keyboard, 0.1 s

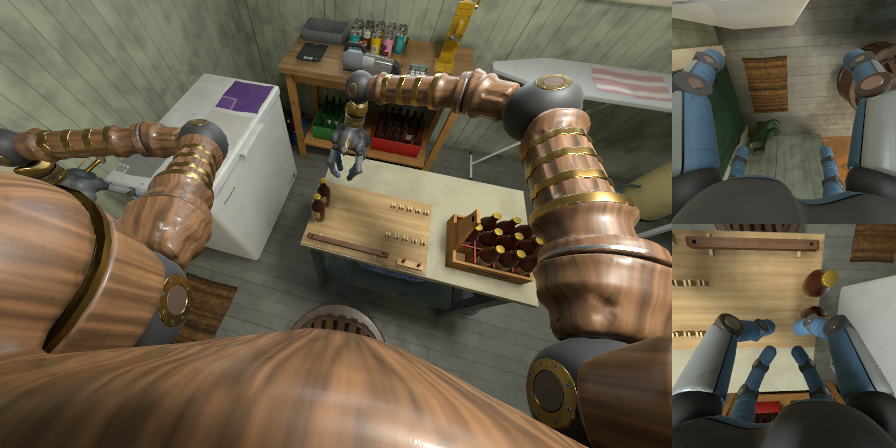R 35 654 560, -12 96 -24, -51 15 85, 42, tips 0 -31 179, 30 0 179, 0 31 179, -31 0 179. L -737 649 379, 0 100 -1, 90 0 44, 195, tips 0 110 179, 110 0 179, 0 -110 179, -110 0 179. Base. Camera 886, 0 89 46, 100 0 0

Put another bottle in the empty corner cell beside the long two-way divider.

R> a21 f5 w5 x1
